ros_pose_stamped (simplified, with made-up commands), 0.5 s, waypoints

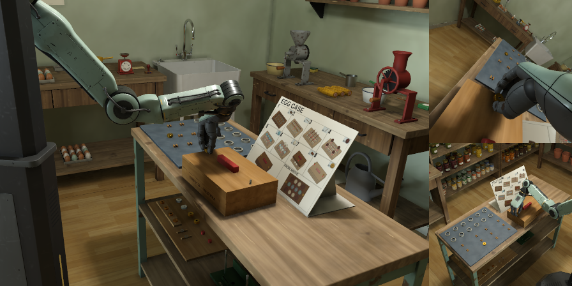R 382 -477 106, 0 0 -100, 88 47 0, 17, tips 20 38 148, 31 75 149, 8 75 149, -13 48 73. Base. Camera -1000 -586 674, 93 6 -37, 8 -100 4
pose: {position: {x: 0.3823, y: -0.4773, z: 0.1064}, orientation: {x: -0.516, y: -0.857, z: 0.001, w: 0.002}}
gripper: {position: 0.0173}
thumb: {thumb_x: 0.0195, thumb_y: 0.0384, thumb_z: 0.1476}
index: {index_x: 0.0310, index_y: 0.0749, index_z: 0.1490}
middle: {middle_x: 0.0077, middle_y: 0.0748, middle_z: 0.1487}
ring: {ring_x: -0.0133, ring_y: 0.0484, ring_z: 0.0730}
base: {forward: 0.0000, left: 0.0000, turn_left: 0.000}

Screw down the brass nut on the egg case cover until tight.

pose: {position: {x: 0.3835, y: -0.4761, z: 0.1070}, orientation: {x: -0.777, y: -0.629, z: 0.001, w: 0.000}}
gripper: {position: 0.0024}
thumb: {thumb_x: 0.0236, thumb_y: 0.0694, thumb_z: 0.1346}
index: {index_x: 0.0280, index_y: 0.0598, index_z: 0.1438}
middle: {middle_x: 0.0069, middle_y: 0.0607, middle_z: 0.1426}
ring: {ring_x: -0.0133, ring_y: 0.0502, ring_z: 0.0681}
